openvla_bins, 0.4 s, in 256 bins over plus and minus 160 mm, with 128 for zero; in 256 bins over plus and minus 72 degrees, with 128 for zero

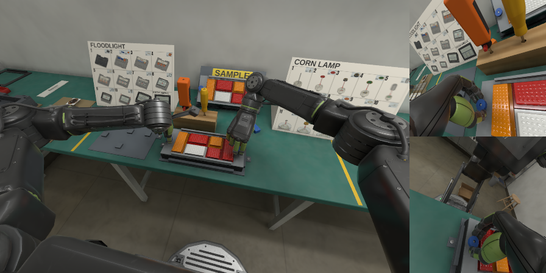R 131 42 573, 0 66 75, -47 66 -59, 20, tips 15 28 125, 24 64 125, 7 63 125, -10 40 66, -21 39 60. L -141 3 609, -1 67 74, 34 70 -63, 20, tips 15 -29 125, 24 -65 125, 7 -63 125, -10 -40 66, -22 -39 60. Base. Head 12 48. Camera 513, 0 -67 -75

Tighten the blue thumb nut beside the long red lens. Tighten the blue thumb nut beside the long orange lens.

128 128 129 128 168 173 3 131 149 121 127 122 126 127 122 125 128 128 126 129 128 125 128 128 128 128 168 172 6 129 112 122 127 136 126 128 134 125 128 128 126 128 128 126 128 128 128 128 128
